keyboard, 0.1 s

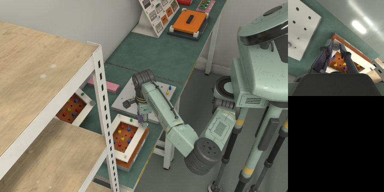R -5 1014 860, 0 100 0, 21 0 -98, 22. Base. Camera 1094, 0 71 71, 100 0 0

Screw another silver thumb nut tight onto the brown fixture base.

> e12 x10
